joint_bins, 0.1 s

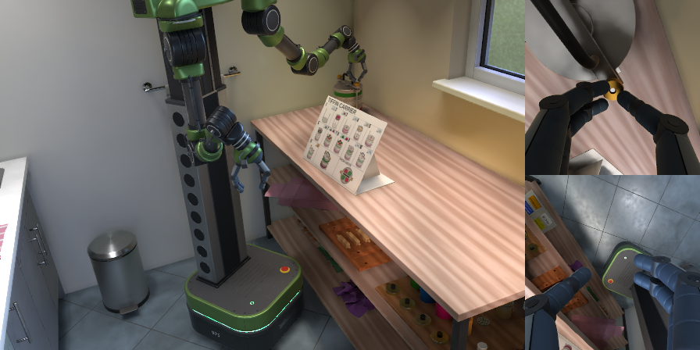R joints 31 -3 135 37 -108 135, 395 -337 1012, -1 -1 -100, -83 -56 1, 48, tips 0 -33 146, 12 32 146, -12 32 147. L joints 87 43 64 36 -89 118, 181 864 994, 0 -1 -100, 94 34 -1, 8, tips 0 14 146, 12 -12 147, -12 -12 147. Torso joints 669. Base. Camera 1292 -1418 1762, -55 70 -45, 81 58 -9

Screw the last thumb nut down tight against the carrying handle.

128 128 128 128 128 128 98 128 128 128 128 128 128 128 128 128 125 123 137 106 140 166 15 128 128 128 128 128 128 128 128 128 128 128 128 128
